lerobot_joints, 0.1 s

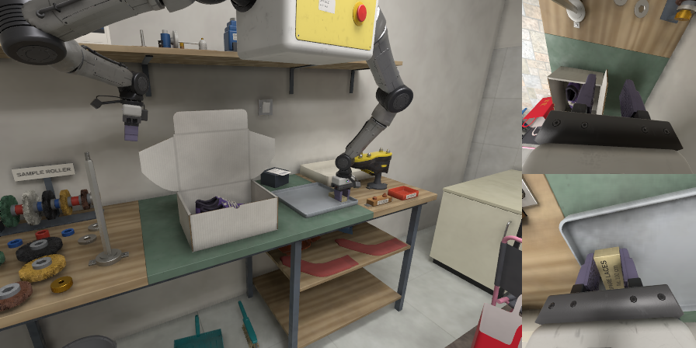R joints -7 52 -49 72 49 -34 31, 191 -478 22, 0 0 -100, 18 98 0, 34. L joints 62 54 -86 103 62 -83 -49, 484 323 358, 4 17 -99, 98 -20 0, 40. Torso joints 649. Base. Camera -480 517 499, 75 -58 -30, -61 -79 -1
{"right_j1.pos": -7.3, "right_j2.pos": 51.9, "right_j3.pos": -49.0, "right_j4.pos": 71.8, "right_j5.pos": 48.6, "right_j6.pos": -33.7, "right_j7.pos": 30.8, "right_grip.pos": 36, "left_j1.pos": 62.4, "left_j2.pos": 54.2, "left_j3.pos": -85.6, "left_j4.pos": 103.4, "left_j5.pos": 62.2, "left_j6.pos": -82.6, "left_j7.pos": -49.0, "left_grip.pos": 43, "t1.pos": 648.9, "forward.pos": 0.0, "left.pos": 0.0, "turn_left.pos": 0.0}

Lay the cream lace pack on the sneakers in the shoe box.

{"right_j1.pos": -9.7, "right_j2.pos": 56.0, "right_j3.pos": -47.4, "right_j4.pos": 79.7, "right_j5.pos": 46.1, "right_j6.pos": -36.4, "right_j7.pos": 35.4, "right_grip.pos": 32, "left_j1.pos": 62.4, "left_j2.pos": 54.2, "left_j3.pos": -85.6, "left_j4.pos": 103.4, "left_j5.pos": 62.2, "left_j6.pos": -82.6, "left_j7.pos": -49.0, "left_grip.pos": 43, "t1.pos": 649.0, "forward.pos": 0.0, "left.pos": 0.0, "turn_left.pos": 0.0}
